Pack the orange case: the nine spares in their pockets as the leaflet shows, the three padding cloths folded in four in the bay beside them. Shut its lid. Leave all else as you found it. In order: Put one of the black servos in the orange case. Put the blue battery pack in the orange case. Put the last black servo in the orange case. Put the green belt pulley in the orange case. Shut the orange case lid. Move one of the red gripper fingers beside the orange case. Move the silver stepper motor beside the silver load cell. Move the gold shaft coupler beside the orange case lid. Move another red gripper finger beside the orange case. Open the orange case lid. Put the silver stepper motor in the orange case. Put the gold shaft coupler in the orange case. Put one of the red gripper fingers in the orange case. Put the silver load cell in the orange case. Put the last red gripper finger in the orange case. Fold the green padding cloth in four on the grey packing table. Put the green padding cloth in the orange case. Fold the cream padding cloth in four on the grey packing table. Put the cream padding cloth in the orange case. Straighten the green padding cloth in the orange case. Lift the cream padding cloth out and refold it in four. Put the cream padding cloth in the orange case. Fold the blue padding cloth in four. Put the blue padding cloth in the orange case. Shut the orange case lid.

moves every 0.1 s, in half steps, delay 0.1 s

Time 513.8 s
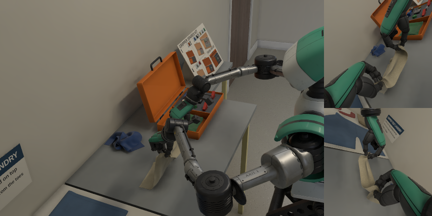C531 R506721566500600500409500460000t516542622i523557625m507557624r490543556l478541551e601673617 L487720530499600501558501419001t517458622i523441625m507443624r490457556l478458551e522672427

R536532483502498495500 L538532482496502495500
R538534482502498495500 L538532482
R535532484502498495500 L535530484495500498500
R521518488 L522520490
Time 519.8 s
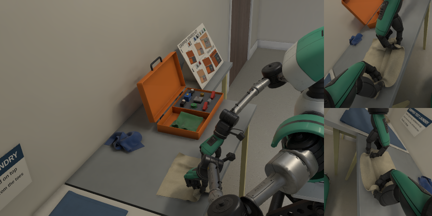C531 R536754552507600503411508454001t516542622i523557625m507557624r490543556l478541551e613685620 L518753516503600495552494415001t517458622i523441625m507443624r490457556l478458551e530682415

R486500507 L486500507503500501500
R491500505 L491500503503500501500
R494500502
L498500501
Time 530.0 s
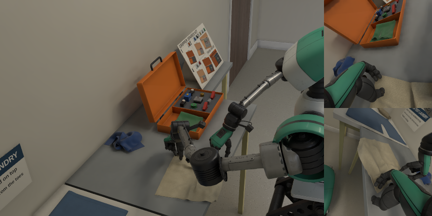C531 R549755566510599504412511454026t515526624i524567626m506568625r490540566l479539559e629680625 L500753572504599490533489406026t515474625i523433626m506433625r490460566l479461560e522687473

Rm500499500 L500500500
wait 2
Ri500503500 L500500500
L500502500
hold
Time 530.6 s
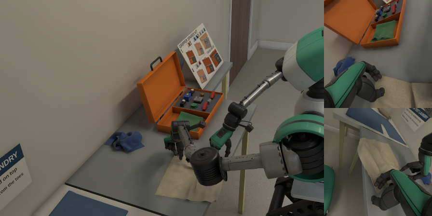C531 R549755566511599504412511454026t515526624i523567625m506567625r490540566l479539559e629680625 L500753573504599491533490406026t515474625i523433626m506433625r490460566l479461560e522687473

R500502500m500501500 L500504500
Ri501502500
L500504500
R502502499 L496502501
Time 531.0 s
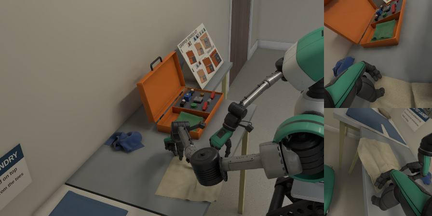C531 R549755566511599504412511454026t515526624i524568625m506567625r490540566l479539559e629680625 L500754573504599490533490406026t515474625i523433626m506433625r490460566l479461560e522687473

R504502499i500502501 L491502505
R506502498 L486502507
R508504497i500501501 L484504510
R509504497 L484504508i501499500
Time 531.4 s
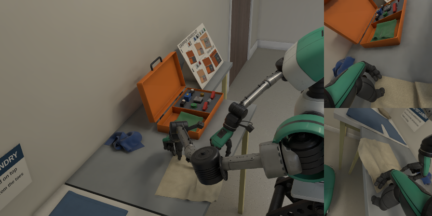C531 R550755565510599504412511454027t515526624i524569625m506568625r490540566l479539559e629680625 L498754574504599491533490406025t515474625i523434626m506433625r490460566l479461560e523688475

R510504499 L484504510
R508502499i501500500 L484504510i501497500
R508502499 L484504510m500499500
R508504497 L484504508i500497500
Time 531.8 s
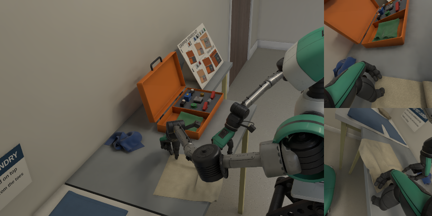C531 R551755565510599504412511455027t515526624i524568626m506568625r490540566l479539559e630680625 L495754576504599491533490406025t515474625i524434625m506434625r490460566l479461560e524688478

R508502497502500499500 L484504508m501498500
R508502497 L484504508
R508502499i499500500 L484504510i500497501
R506502500 L487504506m500498501
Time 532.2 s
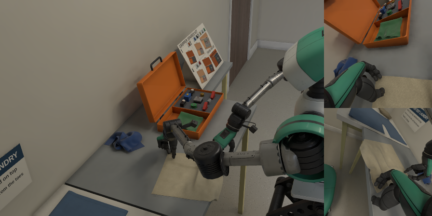C531 R553755564510599505412511455027t515526624i524568625m506568625r490540566l479539559e631680625 L492755578504599491533490406026t515474625i524433625m507433625r490460566l479461560e525688481

L492504503
Ri500500501
R500502500 Li500497501
hold
Lm499499501
Rt500499500i500502500 Lt500501500i500496501m499498501
R501500502t500494500i501508500m500506500 L499502498t500506500i500490501m499492501
R501496502t500488500i501516499m500512500 L499496498t500512500i500483500m500484500
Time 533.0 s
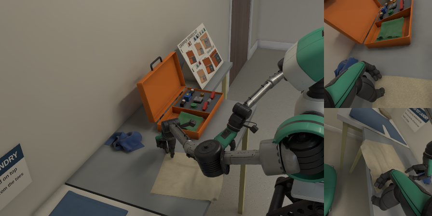C531 R553755564510599505412511455026t515526624i523567626m506568625r490540566l479539559e631680626 L491754578504600491533490406027t515474625i523433625m506432625r490460566l479461560e526687483

R500486500t500486500i500521499m500514500 L499488498t500514500i500478499m500479499
R498476501i500518498 L499480498i500481498m500483499
R496472499500502500500i500505500 L502474489500496500500i500495499m500495499
R490476501500506500500i500497500 L505474473500490500500i500505500m500504500
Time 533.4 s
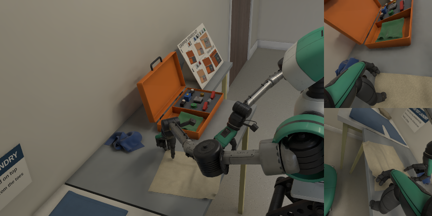C531 R553753564511599505412512455056t515513624i524587625m506581625r490540566l479539560e632679626 L491752578504599490533490406061t515487625i523411625m506412625r490460566l479461560e526687483

R482482502499510503500i500494501 L507482453501482502500i500508501
R472488505499514503500 L509488433501476502500m500504501
R468494505499516503500 L511494422503472501500
R466494506499516503500 L512496418503470501500e486494410
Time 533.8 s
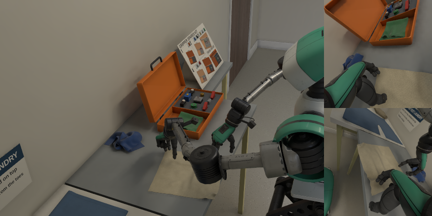C531 R550749565510599503409510460057t515511624i524584625m506583625r490540566l479539560e631678626 L492748570504600492543491410058t515489625i523416625m506416625r490460566l479461560e521685471

R466494506499516504500 L513496417502470499500e491492414
R467494507501518504500 L513494417500470500500
R466496506501518502500 L513496417500468500500
R466496506499518503500 L513496417501468502500
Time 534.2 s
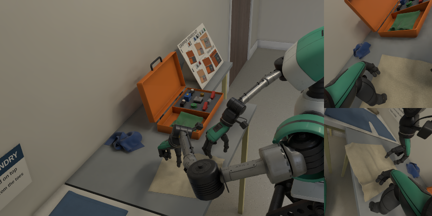C531 R543748566508600502405509471057t515511624i524583625m506583625r490540566l479539560e627679625 L494747554504600495561493421058t515489625i523417625m506417626r490460566l479461560e519684453

R466498506499518504500 L515498421501470502500
R467500507499520504500 L519500426501470502500
R465504508499522504500 L525504432501472502500
R465506510499526504500 L529506437501472504500
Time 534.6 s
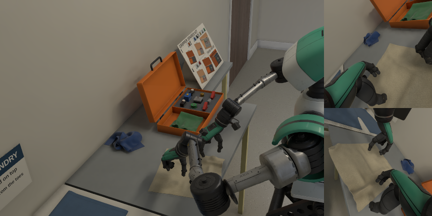C531 R536748568507600501402507484057t515511624i524583625m506583625r490540566l479539560e622681624 L497747538503600497577496436058t515489625i523417625m506417626r490460566l479461560e521685439

R465508508501526504500 L531510438501472504500
R465508508501526504500e471510489 L532510440501472504500e515500459
R465508508499524504500e471508489 L531510443501474504500
R465508510500524506500 L528508446501476502500
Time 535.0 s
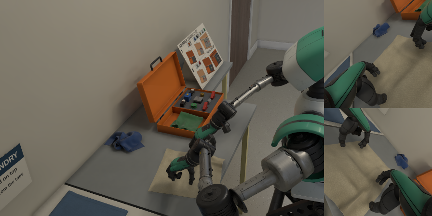C531 R529749569504600500400504502057t515511624i524583625m506583625r490540566l479539560e617684622 L503748525501600500588499452058t515489625i523417625m506417626r490460566l479461560e524686428

R473510507501520504500 L525512455501480502500
R480510505501514504500 L519512468501484502500
R490514501501508502500 L511516483
R496516501 L504516492
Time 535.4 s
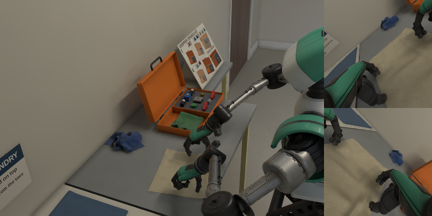C531 R523751571502600500401502516057t515511624i524583625m506583625r490540566l479539560e612686620 L508750516499600501594502465058t515489625i523417625m506417626r490460566l479461560e527686422

R500516500 L499516498
R500514500 L500514500
R500512500 L500512500
R500508500 L500508500
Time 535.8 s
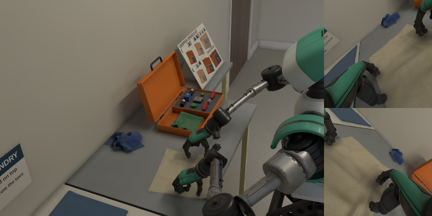C531 R522755571501600500401501517057t515511624i524583625m506583625r490540566l479539560e612688619 L508753515499600501594502466058t515489625i523417625m506417626r490460566l479461560e528688422

R500504500 L500504500
hold
hold
hold
R500502500 L500502500m501501499
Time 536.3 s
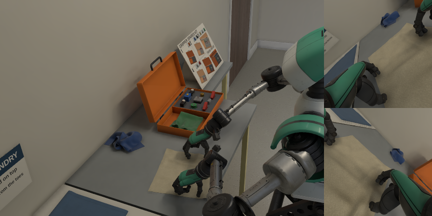C531 R522756571501600500401501517057t515511624i524583625m506583625r490540566l479539560e612688619 L508754515499600501594501466058t515489625i523417625m506417626r490460566l479461560e528688422

R500504500 L500504500
R502506499 L500506500
R502508499 L502506499
hold
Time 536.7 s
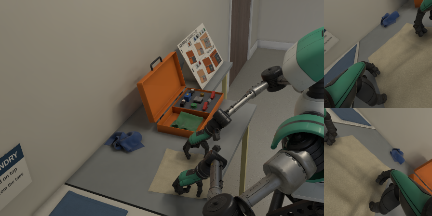C531 R522756571501600500401501517057t515511624i524583625m506583625r490540566l479539560e612689618 L508755515499600501594501466057t514489624i523417625m507418625r490460566l479461560e528688422

L500506500
R501508502
Rt501501500i500499500 Lt501500500i500501500
Rt501504500i500498500m500498500 Lt501498500m499501500
Rt501511500i500495500m500495500r500500498l500500498 Lt501491500i500504500m499504500r500500498l500500499
Rt501518498i499491499m500492499r500500497 Lt502484498i500507499m499507499r500500497l500500497
R501506502t501519498i499491499m500492499l501500497 Lt502481498i500509499m500508499l501500497
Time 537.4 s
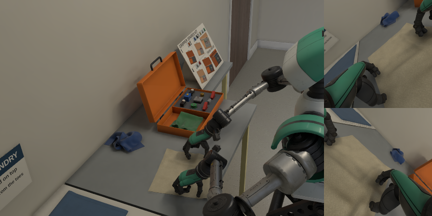C531 R522756571501600500401501517054t515512624i524581625m506581625r490540566l479539559e612689618 L508755515499600501594501466055t514488624i523418625m506419625r490460566l479461559e528688423

Rt501515498i499492499m500492499r500500497l501501497 Lt501484497i500509499m500508499r500500497
R500506500t500506499i500494500r500500497 L500506500t500493499m500506500r500500497l501499498
Rt500500501r500500497l501500498 Lt500499500i500504500l501500498
R502506499t500497501m500499501r500500497l500500498 L502506499t500503502r500500497l500500498
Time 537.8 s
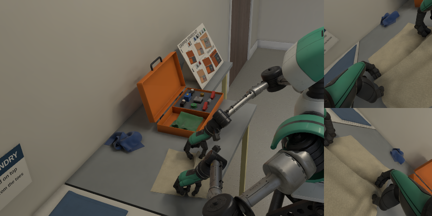C531 R522756571501600500401501517026t516531622i523572624m506571624r490540562l479540556e612689618 L508755515498600501594502466027t516469622i523428624m506428624r490460562l479461556e528688423

Rt500496501m500499501l500500498 Lt500504502m500501501l500500498
R503508501r500501499l500501499 Lr500499498
Rt500496501l500501501 L501508497t500504501i500501501r500499500l500499500
Rr500501501l500500501 Lm500501501l500500501
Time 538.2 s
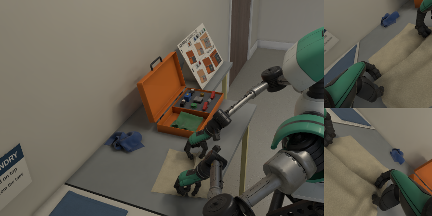C531 R522756571500600500401500517026t516529623i523570625m506570624r490541560l479541554e612689618 L508755515498600501594502466026t516470623i523430625m506430625r490459559l479460554e528688423

Rt499495502i500501501m500501501l500500502 Lt500505501i500500501m500500501r500500502
Rt499492502i501503501m500503501r500500502l501499503 L502508499t499508501i500497500m500497500l501501502
Rt499490502i501505501m500505501r500498503l500499504 Lt500510501i500495500m500494500r500500502l501502503
Rt500489501i501506500m500506500r500498503l500499504 Lt500510501i500495500r500500502
Rt500489500i500505500m500505500r500499503 Lt500510501i500495500m501495501l500500502
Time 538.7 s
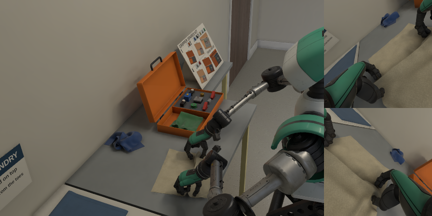C531 R522756571501600500401501517032t515526624i524573625m506573625r491540562l479539557e612689618 L508755515498600501594502466034t515475624i523427625m506427625r491459562l479461556e528688423

Rt500489500i500504500m500504500 L501506497t500509501m501496501r499500502l500500502
R503508501t500491500 Lt500509501
Rt500497501i500501500m500501501r499501502 Lt500504500m500499500r500500503l500500502
Rt500504500i500499500m500499500 Lt501498500i500501500m500501500
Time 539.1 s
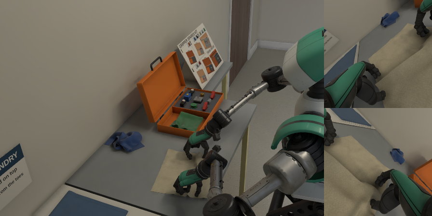C531 R522756571501600500401501517045t515516624i524576625m506576625r491539565l478539559e612689618 L508755515499600501594502466044t514482624i523423625m507424625r490459564l479462559e528688422

Rt501512499i499495499m500495499r500501499l500500498 Lt501490499i500504500m499504499r500500501l500499499
Rt501519497i499492499m500492498r500500497l501500497 Lt502483497i500507499m499507498r500500497l501500497
Rt502518497i499492499 Lt502481497i499508499m500508498l501500497
R498506501t501513497i500493499m500494499r500500497l501501497 Lt501486497i499507499m500507499r500500497l501499497
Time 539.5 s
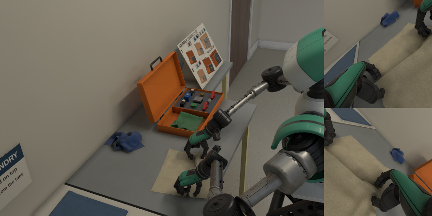C531 R522756571501600500401501517027t515529623i523571624m506571624r490540564l479539557e612689618 L508755515499600501594502466028t516471623i523428625m506429624r490459564l479461558e528688422

Rt501507499i500494500m500495500r500500497 L500506500i500506500m500505500r500500497l501499497
R502506499t500501500i500497500m500497500l500500498 Lt499513503i501498501m500497502r500500499l500500499
Rt499497502m500499501r500500497l500500498 L502508499r500499503l500500504
R500500500500500500500t499496502m500500501l500500498 L500500500500500500500i501495501
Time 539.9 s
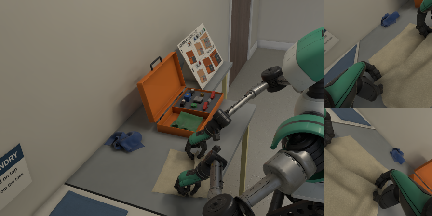C531 R522756571501600500401501517013t516537621i523565624m506565623r490540561l479540555e612689618 L508755515498600501594502466021t516468622i523433624m506432624r490460561l479461555e528688422

Ri500499501r500501498l500501498 Lt499508501i501495501m500497501l500500503
Rt500499500m500499500r500501498 Lt500507501m500497501r500500502l500500501
Rt500501500i500498500m500498500r500501499l500501499 Lt500505501i500500501m500499500r500501501
Ri500498500r500501499 Lt500505501i500501500l500500501
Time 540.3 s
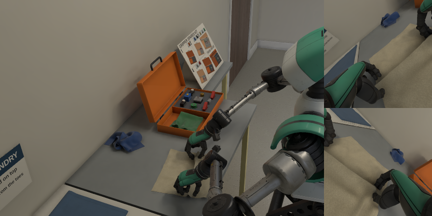C531 R522756571500600500401500517015t516534623i523564625m506565624r490541558l478541552e612689618 L508755515498600501594502466034t515477624i524427626m506429625r490459565l479461559e528688422

Ri500499500r500502499
Rt500500501r499501500 Li499501499
Rt500498501r500500501l501500501
R500500500m500501501 L500502500t500505500i500498500m500498500
R500496500t499495501i501502501m500502501r500500502l500499502 L500498500
R498494501t499490501i501506501m500505501r500499506l501498505 L499496503500498500500t501508500i500495500m500495500
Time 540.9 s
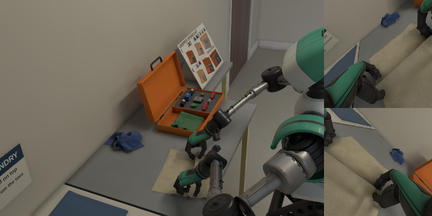C531 R522756571501600500401501517014t516534623i523563625m506564625r490542558l479541553e612689618 L508755515498600501594502466037t515480624i524428625m506428625r490459566l479461560e528688422

R494490502t499489501i501507501m500507501l500499504 L496494508499494498500
R490492501t500493500i500505500m500504500r500500504l500500503 L494494513499492498500i500495500m500495500
R488494502t500493500i500506500m500506500r500500502l500500502 L493496515t499500500
R490500501499500498500r500500502 L493500511t500499500
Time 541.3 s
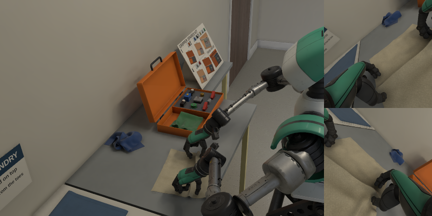C531 R521755571501600500401501517031t515524624i524570626m506570625r490541564l479540557e611688618 L507754517499600501595501470049t515487624i524423625m506423625r490459566l479461560e527689424

R494502500i500503500m500503500 L494502508
R496504499500500500500l500500501 L496504506t500499500
R497504499 L499506503
R500504500
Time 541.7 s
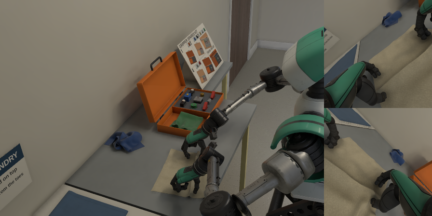C531 R519755572501600500401501517039t515520624i524573626m506574625r490541566l479539559e610689618 L506754519499600501595501470049t515485624i524422625m506421625r490459566l479461560e527689426

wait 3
L500502500
R500502500 L500504500
R500504500
R500506500 L500506500
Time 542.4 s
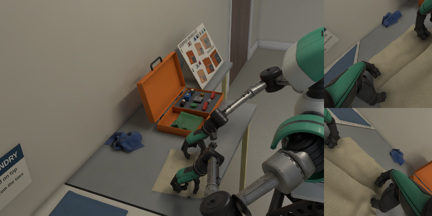C531 R519756572501600500401501517039t515520624i524573626m506574625r490541566l479539559e610689618 L506755519499600501595501470049t515485624i524422625m506421625r490459566l479461560e527690427

R500508500
hold
Rt501503500i500498500m500498500 Lt500497500i500502500m500502500
R502508499t501506499i500496499m500497499 L502506499t501494500i500503500l500500499
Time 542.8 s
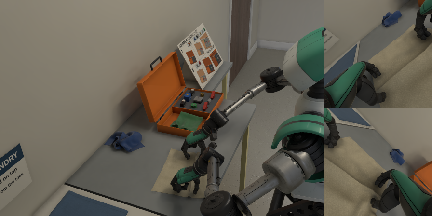C531 R519756572501600500401501517039t514520624i524573626m506573625r490541566l479539559e610689618 L506755519499600501595501470049t515485624i524422625m506421625r490459566l479461560e527690427

R504506499t501513498i499493499m500494499r500500497l500500498 L506506498t501487498i499506499m500506499r500500497l500500497
R506506500t502518496i499491498m500492498l501500497 L506506498t502481497i499509499m500508498l501500497
L506506498t501483497i499508499m500508498
R506504500t501510498i500494499m500494499r500500497l501501498 L506504498t501488498i500508499m500507499r500500497l501499498
